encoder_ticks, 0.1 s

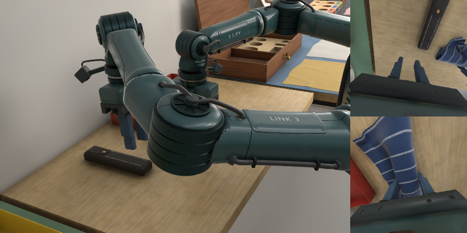R joints 99 12 -97 80 -81 85 -21, 488 0 21, 0 1 -100, -100 4 0, 48. L joints 103 44 -88 86 -77 105 -136, 488 243 113, -10 0 -100, 0 -100 0, 30. Torso joints 280. Base. Camera 48 859 513, 45 -78 -43, -88 -48 -4
3169,2180,939,2957,1132,3016,1814,48,3217,2549,1046,3030,1167,3246,501,30,280,0,0,2048

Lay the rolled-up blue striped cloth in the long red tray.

3175,2180,942,2957,1136,3021,1819,38,3217,2549,1046,3030,1167,3246,501,30,280,0,0,2048
